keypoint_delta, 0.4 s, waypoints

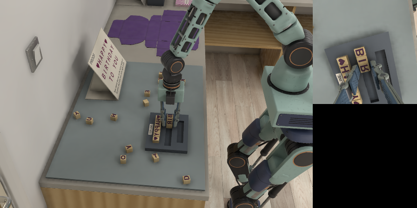R 60 942 986, 0 100 0, 100 0 -9, 31. Base. Camera 1793, 1 65 76, 100 -1 0

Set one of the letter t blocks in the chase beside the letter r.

R500495499496500502505500501 B500500500
